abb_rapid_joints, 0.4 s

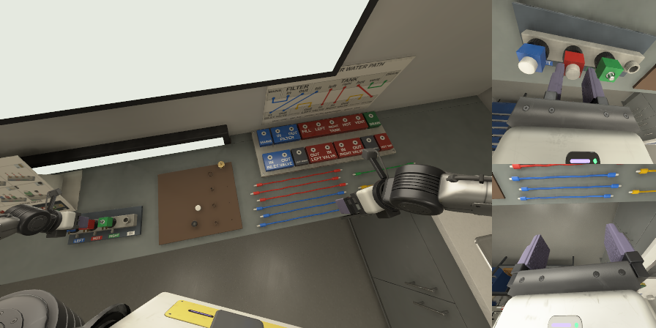R joints -46 139 18 135 84 -37 46, 370 -269 332, 7 5 -100, 52 -85 -1, 94. L joints 57 102 -122 102 80 -26 24, 128 627 118, 0 0 -100, 34 -94 0, 33. Torso joints 614. Base. Head 12 69. Camera 215 12 837, 36 8 -93, 21 -98 0
T_ROB_R: MoveAbsJ [-46.1,139.1,17.7,135.0,84.0,-36.8,45.8], vmax, fine, tool0;
T_ROB_R: g_MoveTo 94.0;
T_ROB_L: MoveAbsJ [56.7,101.9,-121.5,101.8,80.4,-25.9,23.8], vmax, fine, tool0;
T_ROB_L: g_MoveTo 32.6;
Set_torso [614.0];
Set_base [0.0,0.0,0.0];
Set_head [12.1,68.7];

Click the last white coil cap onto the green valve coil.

T_ROB_R: MoveAbsJ [-45.9,139.1,17.7,135.0,84.2,-36.8,45.6], vmax, fine, tool0;
T_ROB_L: MoveAbsJ [58.0,102.6,-117.3,116.1,62.5,-35.6,45.9], vmax, fine, tool0;
T_ROB_L: g_MoveTo 37.6;
Set_torso [613.0];
Set_base [0.0,0.1,0.0];
